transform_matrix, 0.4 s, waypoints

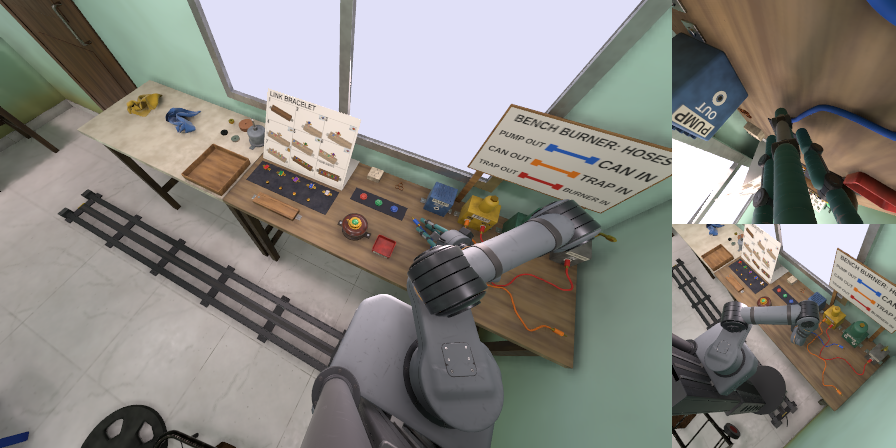R 554 102 30, 55 61 -57, -38 -42 -82, 31. Base. Head 28 62. Camera -3 200 873, 42 22 -88, 47 -88 0
matrix: 0.744 -0.384 0.547 0.554 -0.668 -0.424 0.612 0.102 -0.004 -0.820 -0.572 0.030; gripper: 0.031
base: 0.000 0.000 0.000
head: 0.488 1.076

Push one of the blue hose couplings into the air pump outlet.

matrix: 0.866 -0.237 0.441 0.557 -0.500 -0.396 0.770 0.087 -0.008 -0.887 -0.462 0.053; gripper: 0.046
head: 0.491 1.076
